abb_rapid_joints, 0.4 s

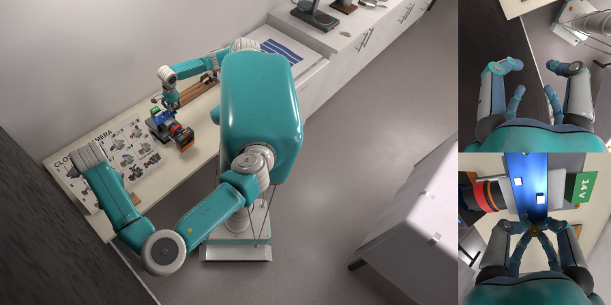R joints 18 46 -27 116 49 -103 139, 367 -316 989, 4 -2 -100, -10 -100 2, 19, tips 0 -16 122, 16 0 123, 0 16 122, -16 0 122. L joints 75 68 -52 104 -82 104 -54, 442 300 1261, 0 0 -100, -29 -96 0, 53, tips 0 33 123, 33 0 123, 0 -33 123, -33 0 123. Torso joints 640. Base. Camera 136 676 2064, -4 -56 -83, -100 1 4
T_ROB_R: MoveAbsJ [18.1,46.2,-27.4,116.0,48.7,-102.7,138.8], vmax, fine, tool0;
T_ROB_R: g_MoveTo 18.5;
T_ROB_R: Set_thumb [0.0,-15.9,122.3];
T_ROB_R: Set_index [15.8,0.0,122.9];
T_ROB_R: Set_middle [0.0,16.0,122.5];
T_ROB_R: Set_ring [-16.2,0.0,122.2];
T_ROB_L: MoveAbsJ [74.9,67.8,-52.1,104.0,-82.1,104.2,-53.6], vmax, fine, tool0;
T_ROB_L: g_MoveTo 53.1;
T_ROB_L: Set_thumb [0.0,33.1,122.9];
T_ROB_L: Set_index [32.7,0.0,122.8];
T_ROB_L: Set_middle [0.0,-33.4,123.2];
T_ROB_L: Set_ring [-33.0,0.0,122.8];
Set_torso [639.8];
Set_base [0.0,0.0,0.0];

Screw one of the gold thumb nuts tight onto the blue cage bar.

T_ROB_R: MoveAbsJ [18.2,46.2,-27.5,116.0,48.8,-103.0,139.0], vmax, fine, tool0;
T_ROB_R: g_MoveTo 26.0;
T_ROB_R: Set_thumb [0.0,-19.0,122.5];
T_ROB_R: Set_index [18.8,0.0,123.3];
T_ROB_R: Set_middle [0.0,19.6,122.8];
T_ROB_R: Set_ring [-19.7,0.0,122.5];
T_ROB_L: g_MoveTo 53.0;
T_ROB_L: Set_index [32.3,0.0,122.9];
T_ROB_L: Set_middle [0.0,-33.3,123.2];
T_ROB_L: Set_ring [-32.9,0.0,122.8];
